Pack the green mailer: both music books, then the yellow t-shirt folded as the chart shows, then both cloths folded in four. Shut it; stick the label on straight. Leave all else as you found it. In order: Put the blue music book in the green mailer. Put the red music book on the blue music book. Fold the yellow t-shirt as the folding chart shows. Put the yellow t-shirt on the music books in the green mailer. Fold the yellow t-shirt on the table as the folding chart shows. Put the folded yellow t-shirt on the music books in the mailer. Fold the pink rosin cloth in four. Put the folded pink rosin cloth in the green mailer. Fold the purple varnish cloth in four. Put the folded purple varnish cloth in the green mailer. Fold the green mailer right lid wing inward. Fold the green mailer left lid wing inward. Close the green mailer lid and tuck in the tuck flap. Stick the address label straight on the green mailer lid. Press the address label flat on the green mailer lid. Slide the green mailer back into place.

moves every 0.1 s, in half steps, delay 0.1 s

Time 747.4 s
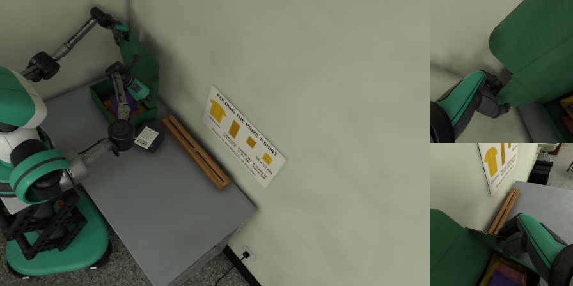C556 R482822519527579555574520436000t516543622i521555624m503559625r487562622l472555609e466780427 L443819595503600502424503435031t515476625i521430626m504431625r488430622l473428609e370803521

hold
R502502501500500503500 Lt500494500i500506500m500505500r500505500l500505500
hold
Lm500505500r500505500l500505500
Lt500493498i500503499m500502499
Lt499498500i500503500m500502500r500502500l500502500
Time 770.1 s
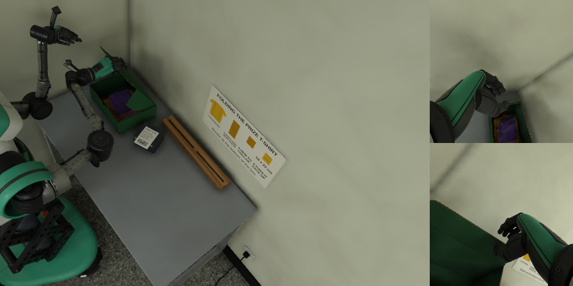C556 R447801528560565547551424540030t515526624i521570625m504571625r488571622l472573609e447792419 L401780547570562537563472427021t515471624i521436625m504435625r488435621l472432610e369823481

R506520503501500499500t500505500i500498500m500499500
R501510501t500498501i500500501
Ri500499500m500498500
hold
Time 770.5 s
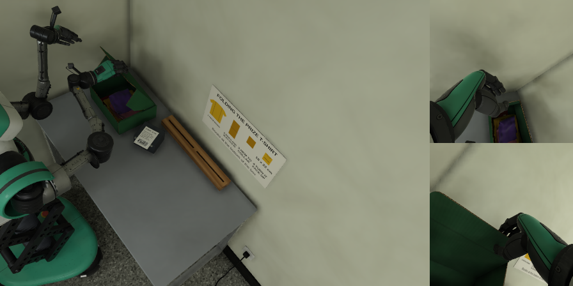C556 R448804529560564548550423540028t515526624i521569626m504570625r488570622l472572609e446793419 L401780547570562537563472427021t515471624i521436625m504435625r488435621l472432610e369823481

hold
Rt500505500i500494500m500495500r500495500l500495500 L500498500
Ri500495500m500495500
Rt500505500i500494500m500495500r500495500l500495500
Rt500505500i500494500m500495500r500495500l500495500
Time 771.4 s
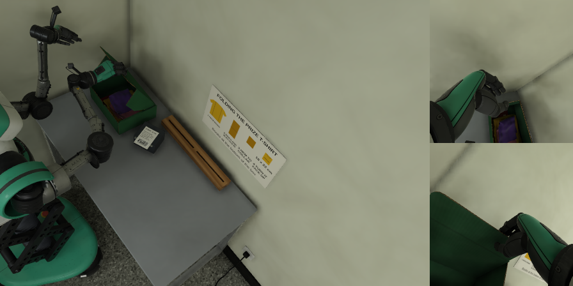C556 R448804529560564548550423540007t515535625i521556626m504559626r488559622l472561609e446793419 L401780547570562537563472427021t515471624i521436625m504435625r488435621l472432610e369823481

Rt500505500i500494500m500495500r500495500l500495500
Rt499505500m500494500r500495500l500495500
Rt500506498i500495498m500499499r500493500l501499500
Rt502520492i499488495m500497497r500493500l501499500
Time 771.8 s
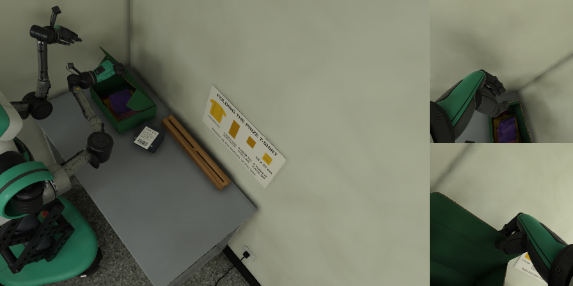C556 R448804529560564548550423540001t515537626i521552626m504553626r487553622l472557610e446793419 L401780547570562537563472427021t515471624i521436625m504435625r488435621l472432610e369823481

Rt504531485i498484492m500494496r501495498l501498499
Rt504534482i498483492m500493496r501493497
Ri500482492m501493497r502492496
Rr501493496
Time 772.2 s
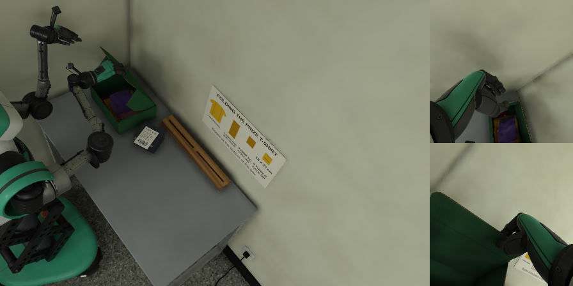C556 R448804529560564547550424540000t515539624i520551626m504553624r487553623l472557609e446793419 L401780547570562537563472427021t515471624i521436625m504435625r488435621l472432610e369823481

Rt505532484r501492496
Rr501493497l500499500
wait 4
R499496499
hold
hold
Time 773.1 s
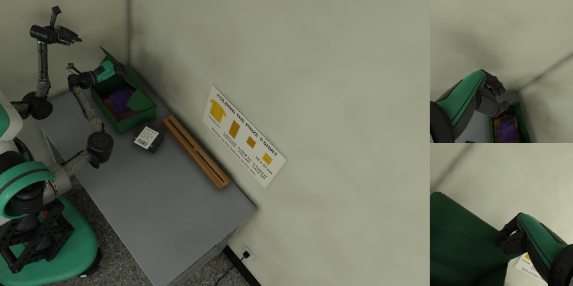C556 R448804529560564547550424540000t515539624i520551626m505552624r487552623l472557609e446793419 L401780547570562537563472427021t515471624i521436625m504435625r488435621l472432610e369823481

hold
Rr501492496l499498500
R497500497501500499500
R494502494503500497500
R490506493504500496500r502492496l500497499
R487510490507500493500e501502499
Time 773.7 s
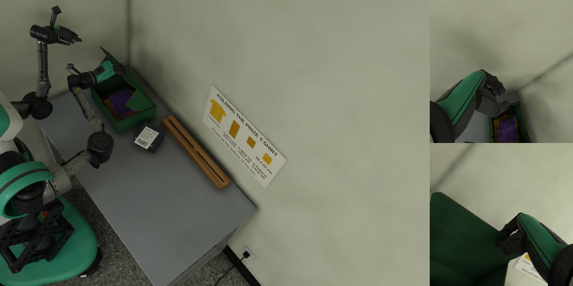C556 R447805528561563548549422540000t515539624i520551626m505552624r487552622l471555609e447794419 L401780547570562537563472427021t515471624i521436625m504435625r488435621l472432610e369823481

R484514488508500491500
R483516486510502490500
R481520488510502490500
R481520488510502490500
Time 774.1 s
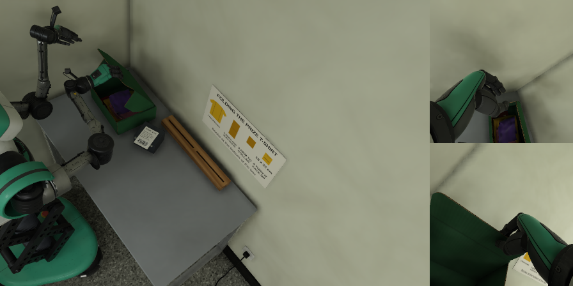C556 R444807526565557551544418536000t515539624i520551626m505552624r487552622l471555609e447796418 L401780547570562537563472427021t515471624i521436625m504435625r488435621l472432610e369823481

R483520486510500490500
R486520489508500489500
R487518490510500490500e493524499
R489520492510502490500e489530497
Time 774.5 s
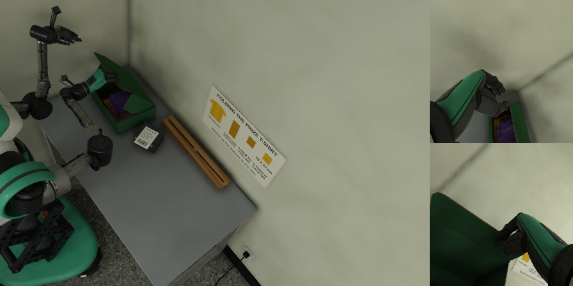C556 R441810523569548555537412531000t515539624i520551626m505552624r487552622l471555609e446799418 L401780547570562537563472427021t515471624i521436625m504435625r488435621l472432610e369823481

R490520493511502489500e489530497 L500500500
R494522494511500489500e489528497
R494524494513500487500e489530497
R496522496511502486500e486528497
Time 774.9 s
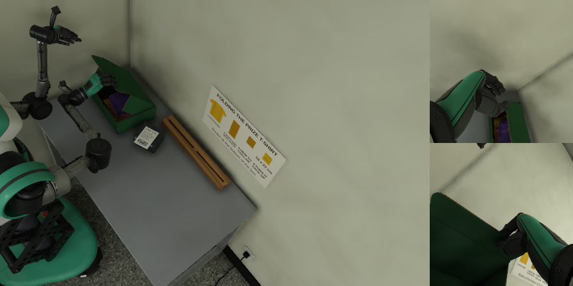C556 R439814521572539558530408525000t515539624i520551626m505552624r487552622l471555609e444805417 L401780547570562537563472427021t515471624i521436625m504435625r488435621l472432610e369823481

R496522496511502489500m500495498l501498500e484528499
R496518496510500490500e486524497
R496518496510500490500e487524496
R499514499508500491500e489522497
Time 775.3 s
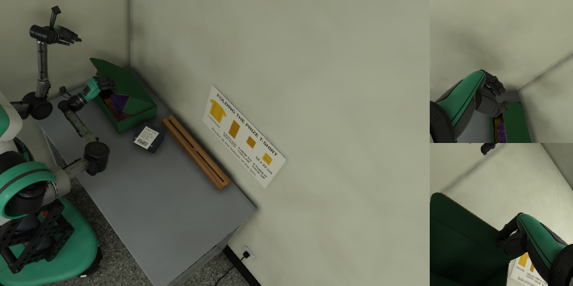C556 R437817520575527560521404518000t515539624i520551626m505552624r487552622l472555610e442810417 L401780547570561537563472427021t515471624i521436625m504435625r488435621l472432610e369823481

R501510499e491518497
R504506501
Rl501497499
hold
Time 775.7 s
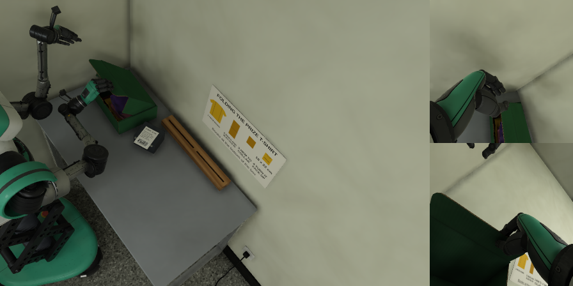C556 R436818520576525561519403516000t515539624i520551626m505552624r487552622l472555610e441812416 L401780547570562537563472427021t515471624i521436625m504435625r488435621l472432610e369823481

hold
R506498503503502497500
R507496504506502494500e492510500
R510490507508502491500e489514500
R510488507508502491500e487512502
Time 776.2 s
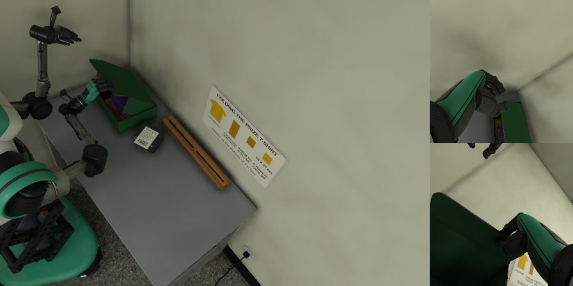C556 R437817521577521560516402514000t515539624i520551626m505552624r487552622l472555610e440813416 L401780547570562537563472427021t515471624i521436625m504435625r488435621l472432610e369823481

R510484507510502490500e487506504
R509486506511502489500e486506506
R509486506513502487500e485506507
R507488507513502487500e483506509
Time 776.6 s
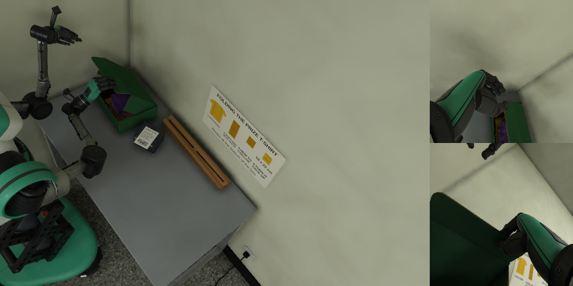C556 R440815522579513560509401509000t515538624i520551626m505552624r487552622l472556610e438814416 L401780547570562537563472427021t515471624i521436625m504435625r488435621l472432610e369823481

R507490507514502486500e480506509
R506496506514502486500e479510507
R507496504514500483500e478510509
R507496504514500483500e476506510
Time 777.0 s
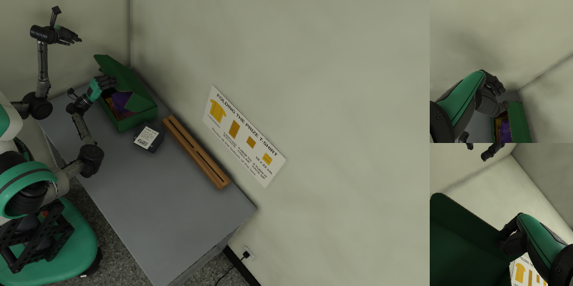C556 R441813524580502560502400502000t515538624i520551626m505552624r487552622l472556610e434816418 L401780547570562537563472427021t515471624i521436625m504435625r488435621l472432610e369823481

R509496506514500483500
R506500503514500486500
R503502500
R501506499506500494500
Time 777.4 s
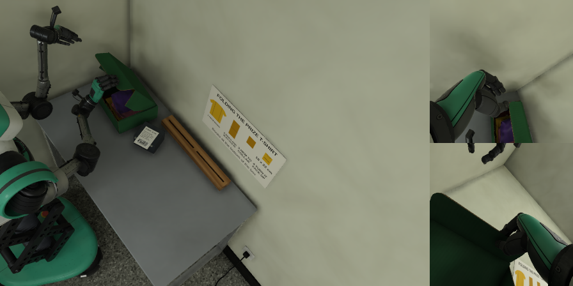C556 R443813525580490560491401494000t515538624i520551626m505552624r487552622l472556610e430816420 L401780547570562537563472427021t515471624i521436625m504435625r488435621l472432610e369823481

R500514497t504533484i500483492m500496498r502492496l501496499e482512502
R499518499e479516499
R499512499503500500500
hold
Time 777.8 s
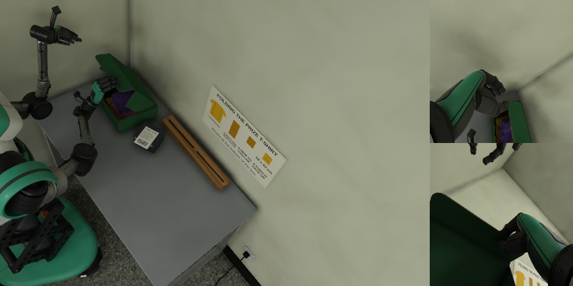C556 R442816525579488560490401494000t515539624i519551625m504552625r488552622l471555610e428818419 L401780547570562537563472427021t515471624i521436625m504435625r488435621l472432610e369823481

R501500499
hold
Rt504529486i500485493m500497498l501496499
R501502499t503522491i501489496m500499500r501493496
R501506499t502517493i502490496m499500500r501494497
R500510497t502514495i502491497
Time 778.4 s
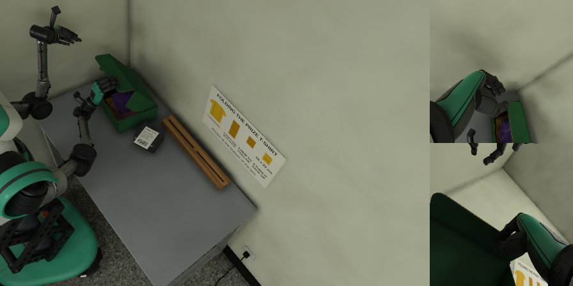C556 R442816525579488560490401494000t515539624i520552626m504553625r488552622l471555610e427819419 L401780547570562537563472427021t515471624i521436625m504435625r488435621l472432610e369823481

R499514499t501511497i500494498r501495497
R500516500t500510497i499495498m501500500
R501518501t500509497i500496498r500496498
R503516500t500508498r500498499
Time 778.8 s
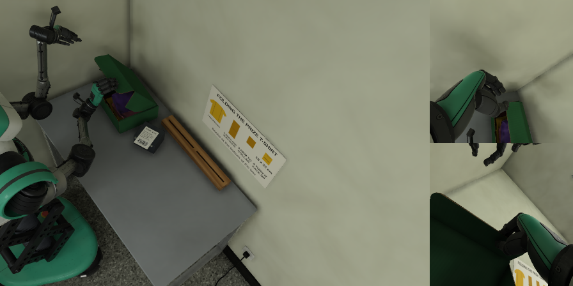C556 R442818524579488560490401493000t515538625i521552626m504553625r488552622l472555610e425819420 L401780547570561537563472427021t515471624i521436625m504435625r488435621l472432610e369823481

R501514499t500507498
R501514499i499496499
R500516500
R503516503i499496499
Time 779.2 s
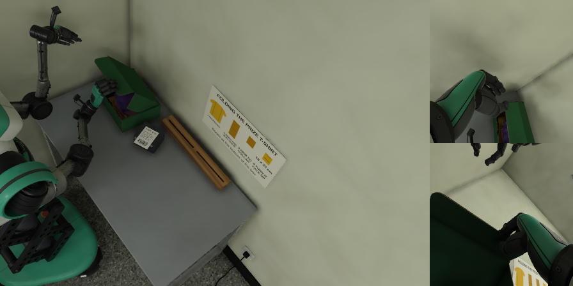C556 R442821524579488560490401493000t515538625i521552626m504553625r488553622l472555610e423820420 L401780547570562537563472427021t515471624i521436625m504435625r488435621l472432610e369823481

R504516501t500506498m500499499l501497499
R504512501
R503510500
Rl500498499
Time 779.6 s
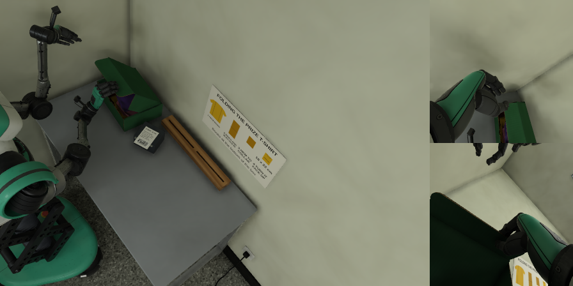C556 R442824524579488560490401493000t515538624i521552626m504553625r488553622l472555610e421820421 L401780547570562537563472427021t515471624i521436625m504435625r488435621l472432610e369823481

hold
hold
hold
hold
B505500500
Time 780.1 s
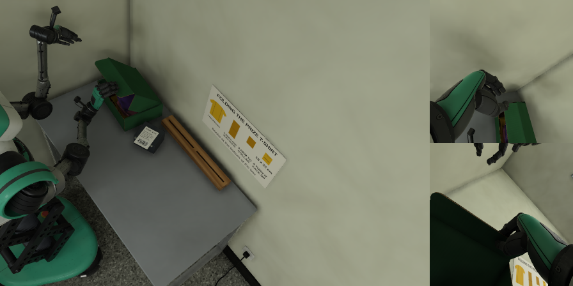C556 R442824524579488560490401493000t515538624i521552626m504553625r488553622l472555610e420821421 L401780547570562537563472427021t515471624i521436625m504435625r488435621l472432610e369823481

B514500500
L504502504499500501500 B523500500
B528499500
B530499500
